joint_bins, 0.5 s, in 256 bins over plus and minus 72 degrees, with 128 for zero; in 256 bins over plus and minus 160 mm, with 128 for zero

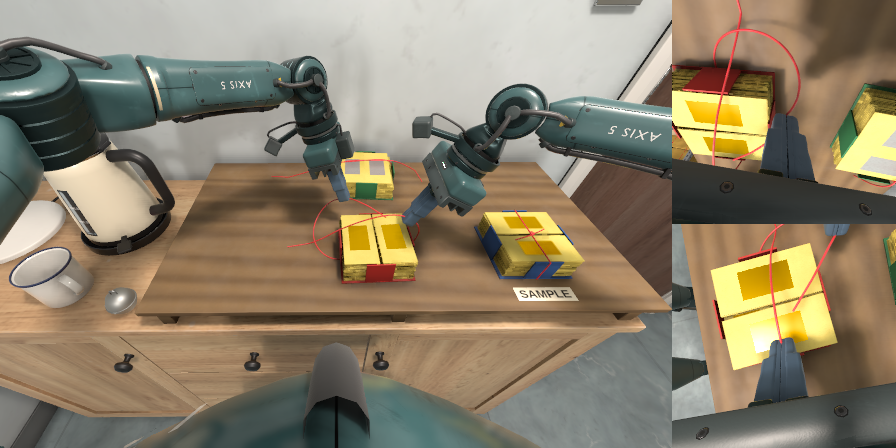R joints 97 50 -98 104 -69 64 -41, 461 -128 951, 1 47 -88, 100 0 1, 0. L joints 101 11 -108 65 -57 71 129, 535 -13 942, -10 -31 -94, 99 -15 -6, 0. Torso joints 354. Base. Head 0 45. Camera 110 0 1284, 71 0 -71, 0 -100 0

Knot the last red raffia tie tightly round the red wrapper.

128 128 128 128 128 128 128 0 124 120 132 128 127 137 102 1 128 128 128 128 128 128
